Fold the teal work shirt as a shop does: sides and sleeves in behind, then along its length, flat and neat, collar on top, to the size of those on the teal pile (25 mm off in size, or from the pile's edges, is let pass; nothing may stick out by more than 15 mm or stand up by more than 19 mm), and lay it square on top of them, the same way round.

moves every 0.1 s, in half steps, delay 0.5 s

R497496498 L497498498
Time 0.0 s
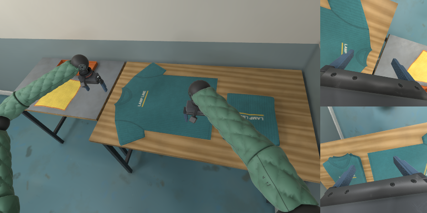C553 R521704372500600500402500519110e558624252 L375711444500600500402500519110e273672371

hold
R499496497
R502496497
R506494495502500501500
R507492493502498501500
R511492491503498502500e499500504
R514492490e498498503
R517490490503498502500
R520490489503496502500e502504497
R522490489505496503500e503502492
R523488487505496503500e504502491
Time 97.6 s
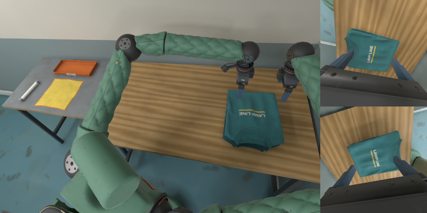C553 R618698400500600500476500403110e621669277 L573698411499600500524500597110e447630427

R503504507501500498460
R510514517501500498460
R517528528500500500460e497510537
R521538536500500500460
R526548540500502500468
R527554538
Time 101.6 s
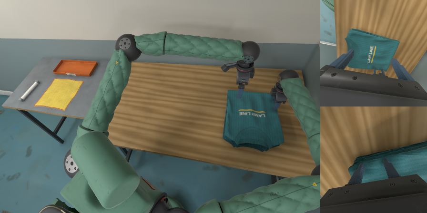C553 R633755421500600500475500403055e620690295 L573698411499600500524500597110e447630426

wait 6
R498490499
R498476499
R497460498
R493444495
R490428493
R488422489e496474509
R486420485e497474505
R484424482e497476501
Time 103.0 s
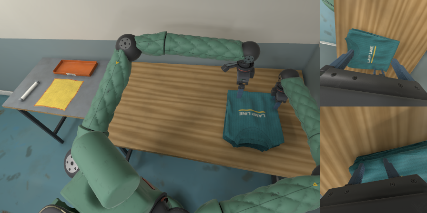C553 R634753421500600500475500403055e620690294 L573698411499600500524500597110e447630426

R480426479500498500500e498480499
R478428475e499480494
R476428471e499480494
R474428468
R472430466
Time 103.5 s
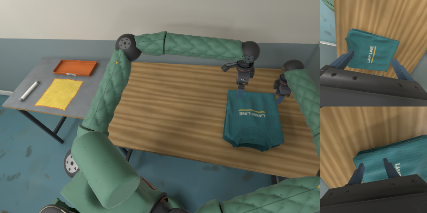C553 R631735418500600500475500403055e620683292 L573698411499600500524500597110e447630426

R470432465
R470436465
R470438465e499482487
R475438466e498480489
R479446471e498484496
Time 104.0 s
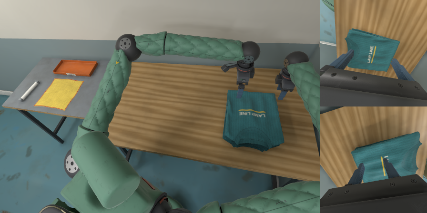C553 R626718411500600500476500403055e620676286 L573698411499600500524500597110e447630426

R484458477
R487470487
R493482493
hold
hold
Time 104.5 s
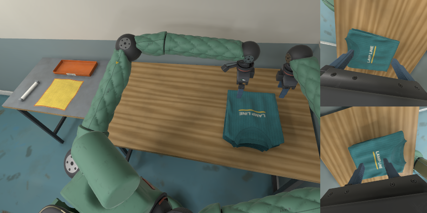C553 R620702403500600500476500403055e621671279 L573698411499600500524500597110e447630426

hold
R496496499501500498540
R496496499501500498540
R497496498500500500540
R498496499500500500540
R497496501500500500521
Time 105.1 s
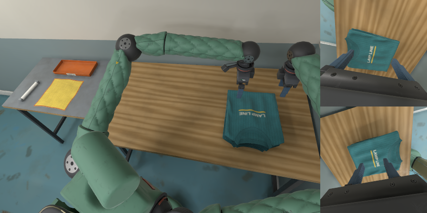C553 R618697400500600500476500403055e621669277 L573698411499600500524500597110e447630426

hold
hold
hold
hold
hold
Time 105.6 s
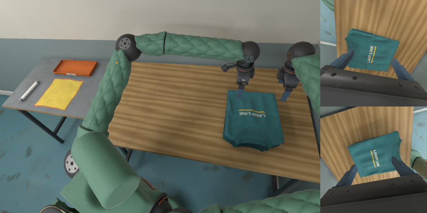C553 R618697400500600500476500403107e621669276 L573698411499600500524500597110e447630426

hold
hold
hold
hold
hold
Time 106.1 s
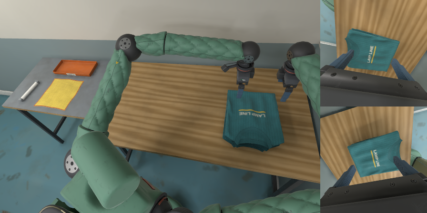C553 R618697400500600500476500403110e621669276 L573698411499600500524500597110e447630426

hold
hold
hold
hold
hold
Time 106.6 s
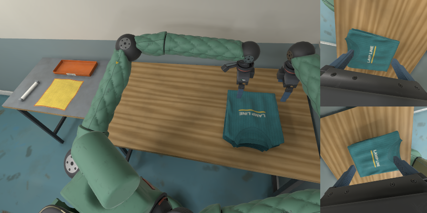C553 R618697400500600500476500403110e621669276 L573698411499600500524500597110e447630426

done
